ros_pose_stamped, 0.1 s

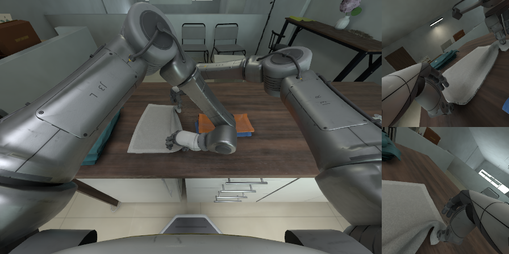R 742 88 894, 6 9 -99, 84 53 10, 42, tips 14 22 134, 25 80 135, 7 80 135, -11 80 131. L 448 55 890, 15 36 -92, -24 -89 -39, 42, tips 14 -22 134, 25 -80 136, 7 -80 135, -11 -80 131. Base. Head 0 49. Camera 135 -1 1379, 66 0 -75, 0 -100 0
right_pose: {position: {x: 0.7424, y: 0.0878, z: 0.8938}, orientation: {x: 0.482, y: 0.874, z: 0.056, w: 0.005}}
right_gripper: {position: 0.0421}
right_thumb: {thumb_x: 0.0138, thumb_y: 0.0216, thumb_z: 0.1341}
right_index: {index_x: 0.0250, index_y: 0.0797, index_z: 0.1353}
right_middle: {middle_x: 0.0066, middle_y: 0.0801, middle_z: 0.1355}
right_ring: {ring_x: -0.0114, ring_y: 0.0804, ring_z: 0.1310}
left_pose: {position: {x: 0.4482, y: 0.0554, z: 0.8901}, orientation: {x: -0.971, y: 0.133, z: -0.051, w: 0.193}}
left_gripper: {position: 0.0418}
left_thumb: {thumb_x: 0.0139, thumb_y: -0.0220, thumb_z: 0.1341}
left_index: {index_x: 0.0247, index_y: -0.0801, index_z: 0.1355}
left_middle: {middle_x: 0.0066, middle_y: -0.0798, middle_z: 0.1352}
left_ring: {ring_x: -0.0112, ring_y: -0.0800, ring_z: 0.1312}
base: {forward: 0.0000, left: 0.0000, turn_left: 0.000}
head: {pan: 0.001, tilt: 0.849}

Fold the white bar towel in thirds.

right_pose: {position: {x: 0.7430, y: 0.0862, z: 0.8998}, orientation: {x: 0.482, y: 0.874, z: 0.055, w: 0.005}}
right_thumb: {thumb_x: 0.0142, thumb_y: 0.0217, thumb_z: 0.1341}
right_index: {index_x: 0.0251, index_y: 0.0803, index_z: 0.1352}
right_middle: {middle_x: 0.0066, middle_y: 0.0800, middle_z: 0.1355}
right_ring: {ring_x: -0.0114, ring_y: 0.0805, ring_z: 0.1310}
left_pose: {position: {x: 0.4483, y: 0.0468, z: 0.8924}, orientation: {x: -0.971, y: 0.134, z: -0.051, w: 0.193}}
left_thumb: {thumb_x: 0.0134, thumb_y: -0.0211, thumb_z: 0.1346}
left_index: {index_x: 0.0248, index_y: -0.0806, index_z: 0.1348}
left_middle: {middle_x: 0.0066, middle_y: -0.0800, middle_z: 0.1353}
left_ring: {ring_x: -0.0111, ring_y: -0.0796, ring_z: 0.1318}
head: {pan: 0.002, tilt: 0.849}
